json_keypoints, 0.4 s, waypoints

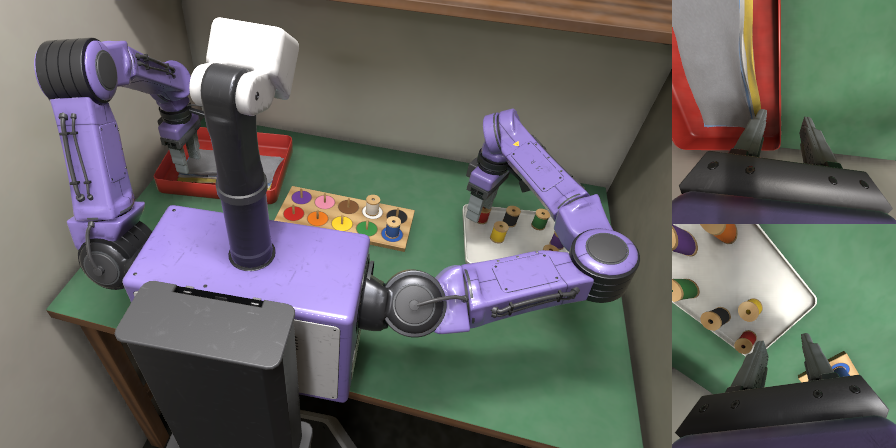R 462 -379 912, 0 1 -100, -87 50 0, 48. L 468 314 927, 0 -1 -100, -99 12 0, 48. Base. Camera -422 -210 1699, 69 12 -71, 19 -98 2
{"right": {"points": [462.0, -379.5, 1031.7, 491.8, -395.8, 911.7, 433.0, -361.7, 911.7]}, "left": {"points": [468.0, 314.6, 1047.0, 434.2, 317.7, 927.0, 501.7, 309.9, 927.0]}, "base": [0.0, 0.0, 0.000]}

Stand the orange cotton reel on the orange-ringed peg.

{"right": {"points": [433.9, -546.7, 995.3, 456.1, -572.7, 875.4, 411.6, -521.2, 875.3]}, "left": {"points": [468.0, 314.4, 1047.0, 434.3, 317.7, 927.0, 501.8, 309.9, 927.1]}}
